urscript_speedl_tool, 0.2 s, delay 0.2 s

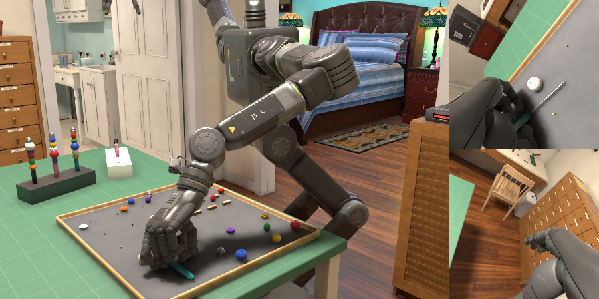R -380 -56 1678, 0 100 0, -97 0 -26, 96, tips 15 -12 123, 21 106 124, 4 106 125, -13 107 122, -28 104 102. L -94 416 681, 16 97 -20, 79 0 62, 13, tips 18 -27 107, 18 -67 108, 7 -44 74, -10 -41 66, -22 -39 59. Base. Camera 423, 0 28 96, 100 1 0

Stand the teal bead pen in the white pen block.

speedl(in_tool([-0.002, -0.001, 0.000, 0.00, 0.00, 0.00]), a=5) # right
rq_move(0) # right
set_thumb([0.000, 0.000, 0.000]) # right
set_index([0.000, 0.000, 0.000]) # right
set_middle([0.000, 0.000, 0.000]) # right
set_ring([0.000, 0.000, 0.000]) # right
set_little([0.000, 0.000, 0.000]) # right
speedl(in_tool([0.004, 0.000, 0.001, 0.00, 0.00, 0.00]), a=5) # left
rq_move(220) # left
set_thumb([0.000, 0.000, 0.000]) # left
set_index([0.000, 0.000, 0.000]) # left
set_middle([0.000, 0.000, 0.000]) # left
set_ring([0.000, 0.000, 0.000]) # left
set_little([0.000, 0.000, 0.000]) # left
set_base([0.000, 0.000, 0.00])
